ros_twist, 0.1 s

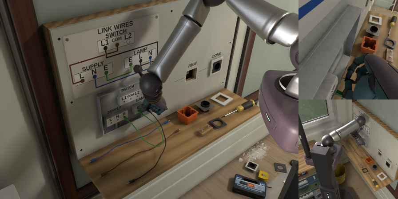R 515 -214 120, 47 -12 -87, -65 -72 -26, 0, tips 17 37 106, 21 56 109, 7 45 63, -10 43 56, -22 42 51. Base. Camera 381 665 802, 11 -81 -57, -99 -14 0

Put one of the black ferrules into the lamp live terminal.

twist: {linear: {x: -0.045, y: 0.043, z: -0.014}, angular: {x: -0.09, y: -0.01, z: -0.18}}
gripper: {position: 0.001}
thumb: {thumb_x: -0.003, thumb_y: -0.022, thumb_z: 0.002}
index: {index_x: 0.001, index_y: 0.020, index_z: 0.003}
middle: {middle_x: 0.000, middle_y: 0.000, middle_z: 0.000}
ring: {ring_x: 0.000, ring_y: 0.000, ring_z: 0.000}
little: {little_x: 0.000, little_y: 0.000, little_z: 0.000}
cmd_vel: {linear: {x: 0.002, y: -0.002}, angular: {z: -0.01}}
